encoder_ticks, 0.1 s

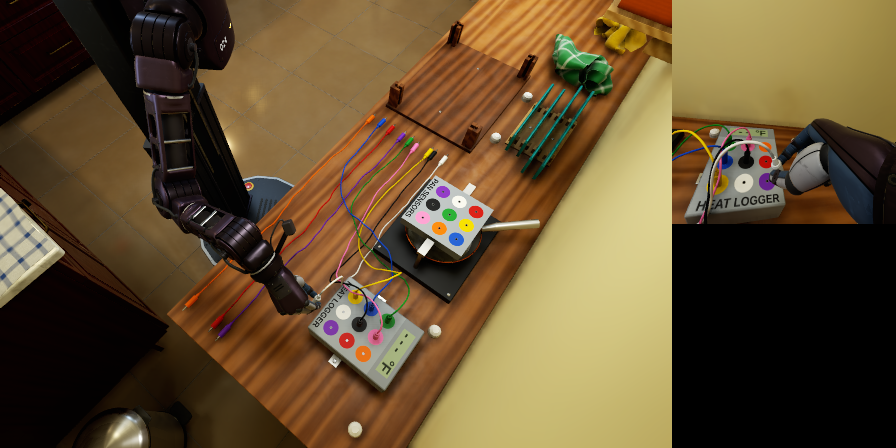R joints -6 35 45 103 32 -70 38, 395 -544 173, 44 14 -89, 49 -87 10, 3, tips 13 28 104, 13 50 105, 5 38 55, -8 34 49, -18 34 44. Torso joints 800. Base. Camera 476 -764 942, -7 46 -89, 99 12 -2
1978,2445,2557,3217,2407,1250,2481,3,13,28,104,13,50,105,5,38,55,-8,34,49,-18,34,44,800,0,0,2048

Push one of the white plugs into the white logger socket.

2014,2395,2561,3187,2417,1305,2507,0,14,35,103,14,44,104,5,38,55,-8,33,50,-17,34,44,800,0,0,2048
